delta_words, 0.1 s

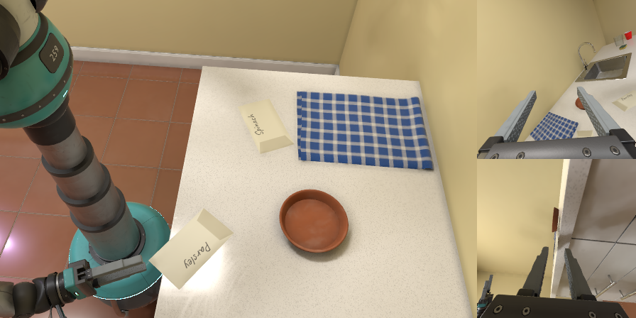R -196 825 296, 95 0 32, 1 100 0, 31. L -43 434 735, 65 7 -76, -72 40 -57, 80. Camera 829, 1 83 56, 100 -1 0

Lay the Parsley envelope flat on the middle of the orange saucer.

R right 3 away 1 tipaway 0 L right 0
